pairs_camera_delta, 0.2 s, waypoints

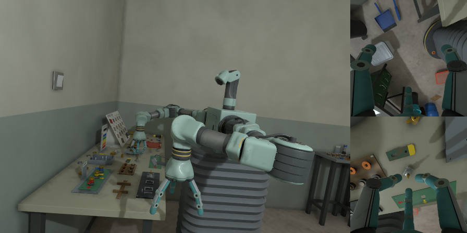R -259 246 1354, -11 99 10, 70 0 72, 34, tips 0 -25 146, 21 12 146, -21 13 147. L 0 275 619, -11 99 11, -14 -13 98, 142, tips 0 82 147, 71 -41 147, -71 -41 147. Base. Camera 488, 11 -99 -11

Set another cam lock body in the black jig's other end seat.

R: position x=-2 y=+6 z=+1 rotation rx=+0.1 ry=+0.2 rz=+0.3 grip=+1 thumb thumb_x=+0 thumb_y=+0 thumb_z=+0 index index_x=+0 index_y=+0 index_z=+0 middle middle_x=+0 middle_y=+0 middle_z=+0 | L: position x=+0 y=+0 z=+0 | base forward=+0 left=+0 turn_left=+0.0
